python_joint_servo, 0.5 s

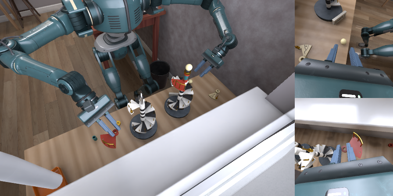R joints 95 66 -95 100 -104 46 23, 595 -302 179, 68 23 -70, 31 -95 -1, 18. L joints 83 61 -98 84 -45 65 -87, 480 248 67, -4 -71 -71, -100 6 0, 37. Torso joints 302. Base. Camera 833 -307 677, -49 29 -82, 53 85 -1
right.servo_j([1.658, 1.145, -1.656, 1.750, -1.814, 0.806, 0.405])
right.gripper.move(0.018)
left.servo_j([1.442, 1.068, -1.716, 1.466, -0.787, 1.142, -1.519])
left.gripper.move(0.037)
torso.move(0.302)
base.move(0.000, 0.000, 0.000)

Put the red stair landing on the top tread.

right.servo_j([1.842, 1.124, -1.570, 1.890, -1.619, 1.009, 0.345])
right.gripper.move(0.000)
